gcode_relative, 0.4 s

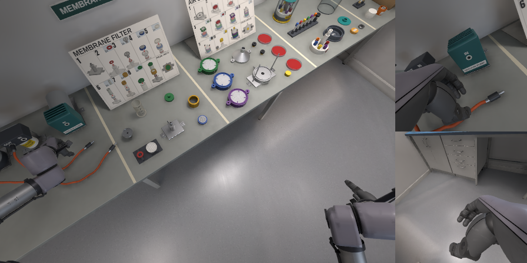R 395 -468 207, 70 3 -71, -39 -82 -41, 45, tips 15 17 124, 23 77 126, 5 77 125, -11 40 66, -27 38 59. L 308 610 72, 6 -4 -100, -45 -89 0, 27, tips 15 -26 124, 22 -67 125, 5 -67 125, -11 -40 66, -27 -38 60. Base. Camera 217 14 827, 38 9 -92, 24 -97 0

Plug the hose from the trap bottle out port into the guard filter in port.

T1 G91 G1 X0.0 Y0.0 Z0.0 A0.0 B0.0 C0.0 S45.3
T2 G91 G1 X-2.6 Y-0.1 Z-2.8 A0.4 B0.3 C-0.8 S26.4
